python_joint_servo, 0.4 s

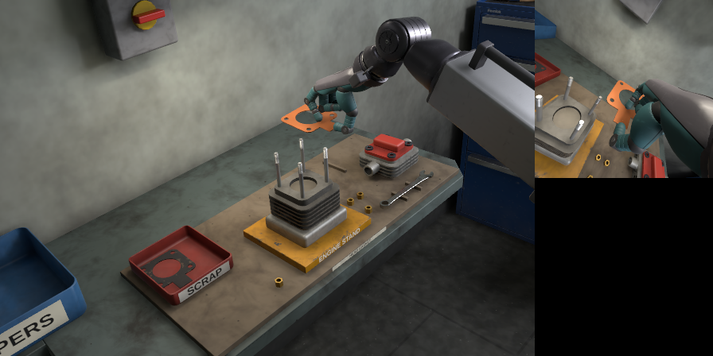R joints -6 112 185 11 -68 -6, 787 138 203, 11 14 -98, 96 24 14, 12, tips 18 24 104, 17 71 105, 7 33 70, -8 29 65, -17 31 57. Torso joints 494. Base. Camera 30 644 658, 77 -37 -52, -49 -86 -11
arm.servo_j([-0.110, 1.954, 0.185, 0.199, -1.186, -0.111])
arm.gripper.move(0.012)
arm.move_thumb(0.018, 0.024, 0.104)
arm.move_index(0.017, 0.071, 0.105)
arm.move_middle(0.007, 0.033, 0.070)
arm.move_ring(-0.008, 0.029, 0.065)
arm.move_little(-0.017, 0.031, 0.057)
torso.move(0.494)
base.move(0.000, 0.000, 0.000)

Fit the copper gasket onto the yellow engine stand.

arm.servo_j([-0.210, 1.992, 0.128, 0.170, -1.155, -0.007])
arm.gripper.move(0.000)
arm.move_thumb(0.017, 0.032, 0.102)
arm.move_index(0.019, 0.060, 0.100)
arm.move_ring(-0.009, 0.029, 0.063)
